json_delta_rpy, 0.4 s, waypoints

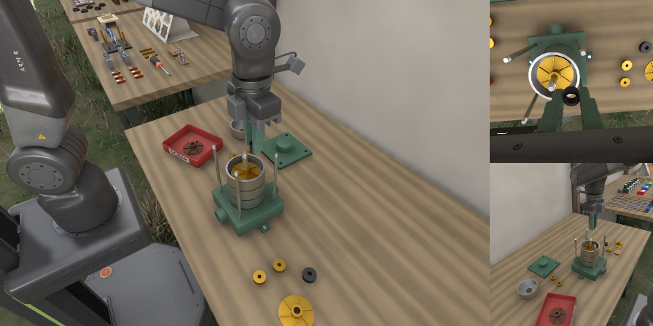R 428 -207 244, 0 -1 -100, 1 -100 1, 19. Camera 206 -574 604, 34 63 -70, 86 -51 -4

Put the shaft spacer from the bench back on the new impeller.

{"arm": {"position": {"x": -5.7, "y": 31.7, "z": -26.5}, "rotation": {"roll": 0.3, "pitch": 0.0, "yaw": 0.0}, "grip": 0.00}}
